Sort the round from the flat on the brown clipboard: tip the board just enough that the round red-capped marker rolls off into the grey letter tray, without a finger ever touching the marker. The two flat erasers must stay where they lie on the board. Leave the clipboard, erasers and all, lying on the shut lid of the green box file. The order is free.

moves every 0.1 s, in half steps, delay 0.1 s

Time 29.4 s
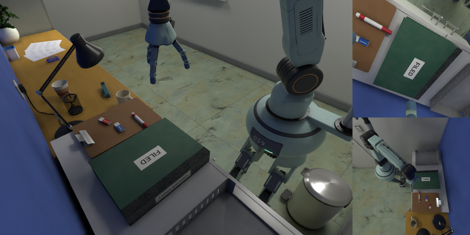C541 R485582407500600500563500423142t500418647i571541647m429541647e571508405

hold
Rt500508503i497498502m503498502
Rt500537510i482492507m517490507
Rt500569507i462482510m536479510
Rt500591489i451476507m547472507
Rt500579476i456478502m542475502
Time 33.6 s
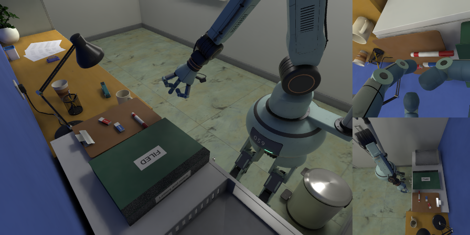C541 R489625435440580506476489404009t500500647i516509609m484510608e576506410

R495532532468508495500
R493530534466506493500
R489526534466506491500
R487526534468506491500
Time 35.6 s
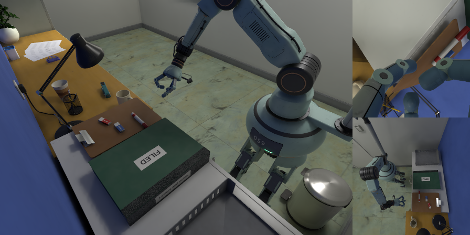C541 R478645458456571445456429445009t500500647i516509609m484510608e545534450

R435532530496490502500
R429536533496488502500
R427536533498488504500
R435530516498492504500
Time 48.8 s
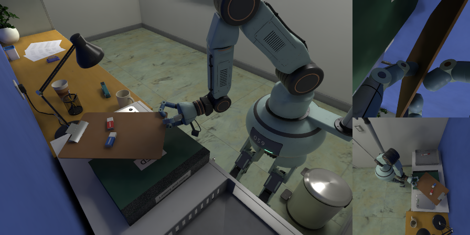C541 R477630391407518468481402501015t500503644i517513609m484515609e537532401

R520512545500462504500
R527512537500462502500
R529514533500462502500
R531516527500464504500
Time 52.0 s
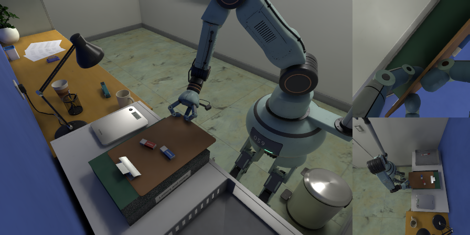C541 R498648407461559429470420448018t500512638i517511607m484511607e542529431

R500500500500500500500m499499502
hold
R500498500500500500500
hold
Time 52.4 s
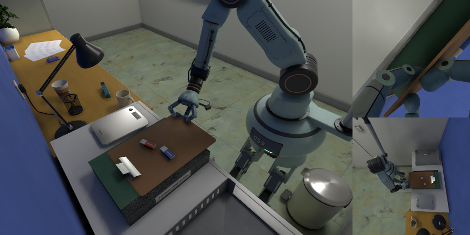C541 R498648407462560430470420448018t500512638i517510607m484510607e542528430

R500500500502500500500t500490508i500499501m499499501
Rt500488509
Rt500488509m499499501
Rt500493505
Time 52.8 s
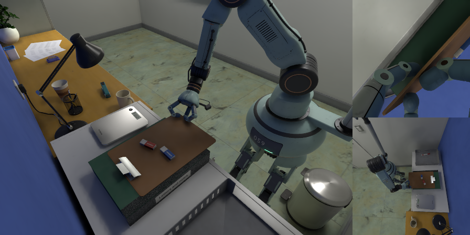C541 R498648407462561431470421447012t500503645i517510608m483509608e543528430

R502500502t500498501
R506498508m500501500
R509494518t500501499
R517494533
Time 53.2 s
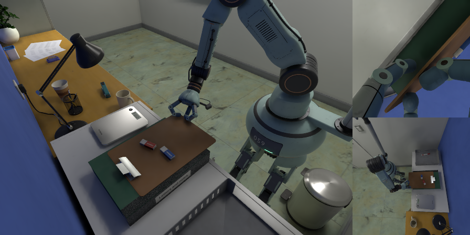C541 R499648409462561431470421447010t500499647i517510608m483509608e543527430

R524496545
R532490557
R535480567
R537460569
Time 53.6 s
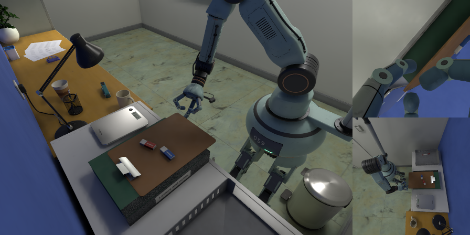C541 R505645419461561431470421447010t500500647i517510608m483510608e546526437

R534440565
R526430551
R521434537
R511460518
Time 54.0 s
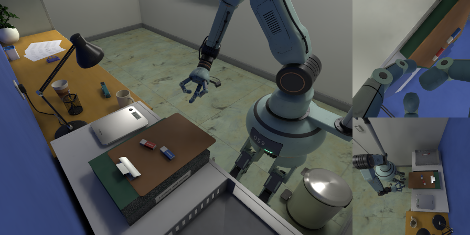C541 R512633432461561431470421447010t500500647i517510608m483510608e558519440

hold
hold
R498500500
hold
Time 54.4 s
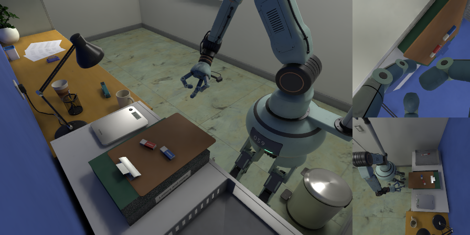C541 R512629434462561431470421447010t500500647i517510608m483510608e561517439

Rt500488504i503502511m497501511
Rt500462508i517510531m483510531
Rt500436504i540523538m460523538
Rt500439498i548528526m452528526
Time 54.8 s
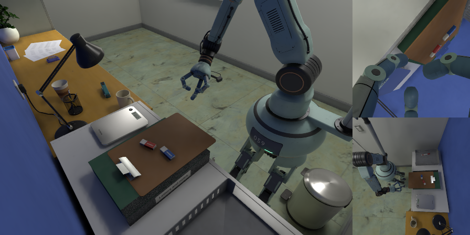C541 R512629434462561431470421447039t500476654i525514630m475515630e561517439

Rt500454491i535520509m465520509
Rt500476493i520512499m480511499
hold
Rt500497499
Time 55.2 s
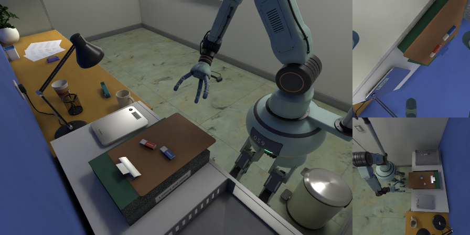C541 R512629434462561431470421447142t500419647i569540647m431540647e561517439

hold
hold
hold
hold
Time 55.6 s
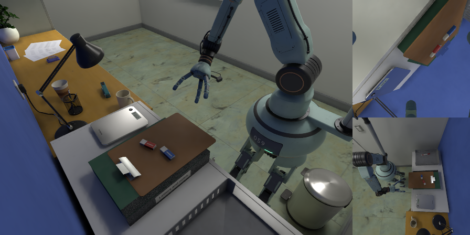C541 R512629434462561431470421447142t500418647i571541647m429541647e561517439

hold
hold
hold
hold
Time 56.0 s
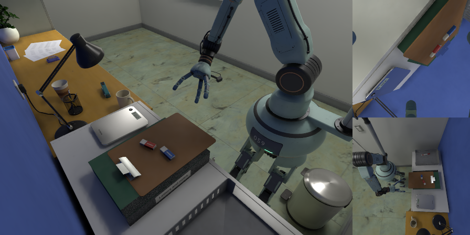C541 R512629434462561431470421447142t500418647i571541647m429541647e561517439

done
